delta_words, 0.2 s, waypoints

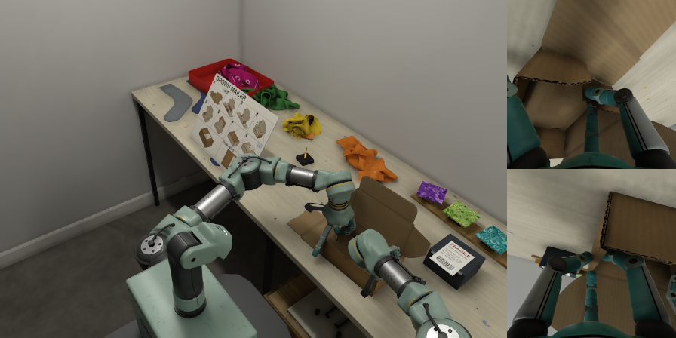R 421 919 671, 51 80 31, -39 -11 91, 24, tips 0 -6 146, 16 13 147, -29 17 146. L 303 945 842, 17 98 12, -29 -7 96, 75, tips 0 -2 140, 102 -60 121, -14 -7 146. Base. Camera 984, 2 63 77, 100 -3 0

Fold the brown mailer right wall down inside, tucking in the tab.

R right 2 down 20 near 2 tipnear 1 tipleft 1 close 16t500509495i487501497m508496498 L down 5 away 1 tipaway 0 open 1t500485488i498502503m514514491 B500500500
